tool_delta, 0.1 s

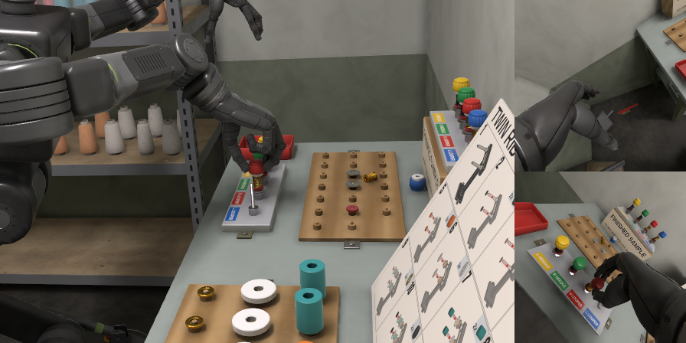R -35 427 1054, 3 100 1, 98 -3 20, 20, tips 15 30 123, 24 65 125, 6 66 125, -10 40 63, -21 39 58. L -79 312 1562, 0 100 0, -99 0 -12, 96, tips 15 12 123, 21 -106 124, 4 -106 125, -13 -107 122, -28 -104 102. Base. Camera 508, -3 39 92, 100 7 0

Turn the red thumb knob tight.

R501501500500498556485t502514496i498490497m499491497r500500498l501500498 L500500500 B500500500
